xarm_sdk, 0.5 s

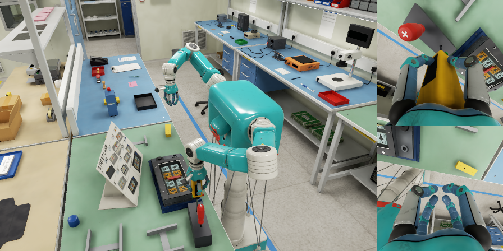R 301 -339 310, 0 0 -100, -55 -83 0, 17, tips 0 -15 123, 16 0 123, 0 15 123, -15 0 123. L 343 296 212, -1 1 -100, 99 -10 -1, 35, tips 0 26 122, 24 0 122, 0 -22 122, -24 0 122. Base. Camera 598 1122 1071, -22 -82 -53, -96 28 -3
right.set_servo_cartesian([300.9, -338.6, 309.9, -179.9, 0.1, -33.6])
right.set_gripper_position(114)
right.move_thumb(0.0, -15.2, 123.4)
right.move_index(15.8, 0.0, 123.4)
right.move_middle(0.0, 15.0, 123.1)
right.move_ring(-15.1, 0.0, 123.0)
left.set_servo_cartesian([342.5, 296.2, 211.7, -179.3, -0.2, 84.1])
left.set_gripper_position(237)
left.move_thumb(0.0, 26.4, 121.7)
left.move_index(24.3, 0.0, 121.7)
left.move_middle(0.0, -22.2, 121.9)
left.move_ring(-24.2, 0.0, 121.7)
base.move(0.0, 0.0, 0.0)

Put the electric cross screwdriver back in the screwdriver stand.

right.set_servo_cartesian([300.9, -338.8, 309.8, -179.9, 0.1, -33.6])
right.move_index(15.4, 0.0, 122.6)
right.move_middle(0.0, 15.3, 123.2)
right.move_ring(-15.4, 0.0, 123.1)
left.set_servo_cartesian([342.0, 296.7, 156.5, -179.4, -0.2, 84.1])
left.set_gripper_position(138)
left.move_thumb(-1.0, 1.3, 108.6)
left.move_index(-11.8, -9.0, 96.5)
left.move_middle(-7.0, 17.8, 91.9)
left.move_ring(16.8, -8.0, 90.7)
